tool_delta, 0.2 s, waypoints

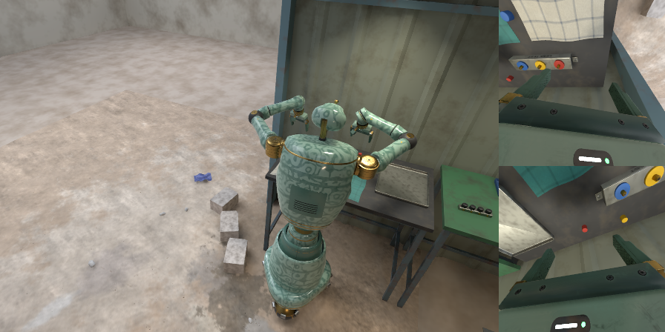R 746 982 1644, 24 92 31, -79 0 62, 110. L 366 985 1781, 20 96 21, -72 0 69, 110. Base. Camera 1206, 1 60 80, 100 -2 0

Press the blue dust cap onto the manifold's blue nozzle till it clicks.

R500499499501500500500 L500499500500499500500 B506503501
